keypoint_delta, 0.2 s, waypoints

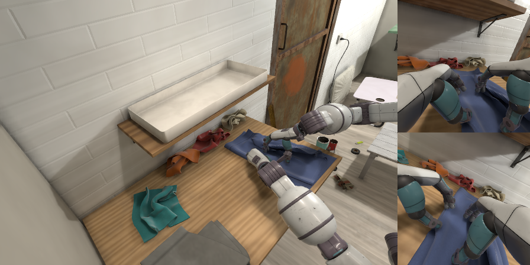R 302 800 803, -11 99 -10, -69 0 73, 100, tips 21 -2 153, 30 118 155, 5 118 154. L 229 794 764, 41 75 52, 68 13 -72, 51, tips 21 -22 153, 30 -94 155, 6 -94 154. Base. Camera 844, -7 61 79, 99 11 0

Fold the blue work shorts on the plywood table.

R497502493500500499500500500t500500500i500500500m500500500 L496512503503501498496499504t500501500i500499500m500500500 B500500500
